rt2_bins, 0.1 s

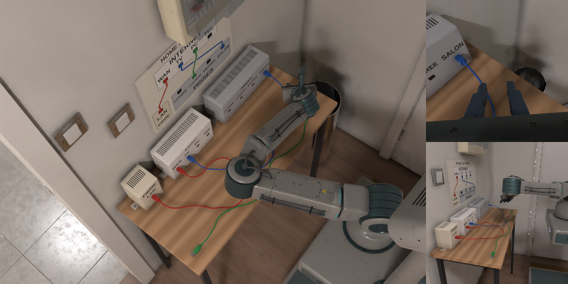R 540 -277 95, 54 -54 -65, -71 -70 -1, 30. Base. Camera 4 608 1574, 37 -32 -87, -77 -63 -10

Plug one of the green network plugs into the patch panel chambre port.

0 121 129 127 128 129 113 186 128 128 128
